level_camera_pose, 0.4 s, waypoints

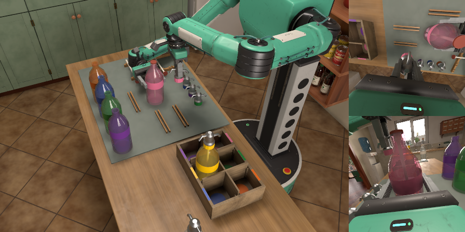R -101 929 1125, 47 -2 -88, -88 -2 -47, 79. L 4 823 1059, 5 100 -8, -29 9 95, 27. Base. Camera 1055, -1 71 70, 100 2 0
R475732531547498412412498453079 L501706515505600492471509595027 B500500500

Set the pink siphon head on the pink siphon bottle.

R475734531547498412412498453069 L501706515505600492471509595017
